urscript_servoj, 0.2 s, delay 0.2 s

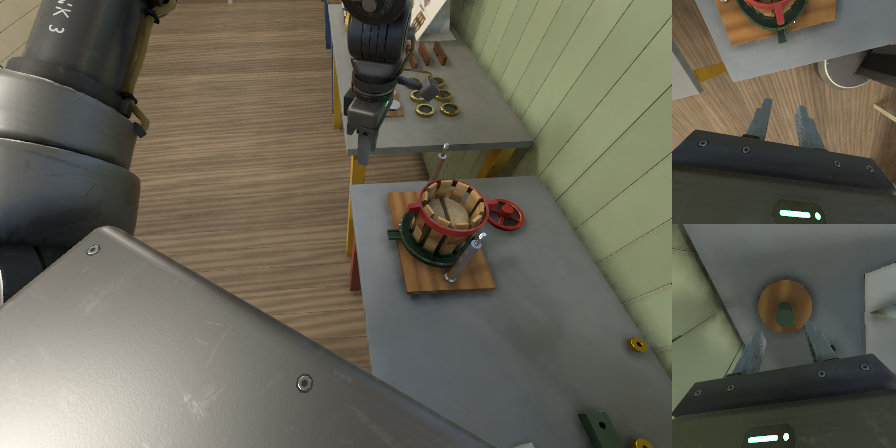R joints 85 127 -107 101 -68 -1 -149, 47 -702 120, 1 0 -100, -53 85 0, 54. L joints 120 23 -115 104 -70 23 85, 520 182 312, 0 -1 -100, -99 -10 0, 34. Torso joints 738. Base. Camera 114 33 683, 50 27 -82, 47 -88 0
servoj([1.4777, 2.2196, -1.8725, 1.7634, -1.1865, -0.0107, -2.5919]) # right
rq_move(129) # right
servoj([2.0874, 0.4045, -2.0130, 1.8136, -1.2247, 0.4083, 1.4782]) # left
rq_move(177) # left
set_torso([0.738])
set_base([0.000, 0.000, 0.0000])

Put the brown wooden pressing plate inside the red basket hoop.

servoj([1.5290, 2.1929, -1.9997, 1.7268, -1.1063, -0.0416, -2.6076]) # right
servoj([2.0868, 0.4015, -2.0133, 1.8104, -1.2251, 0.4095, 1.4776]) # left
set_base([0.000, 0.000, 0.0004])
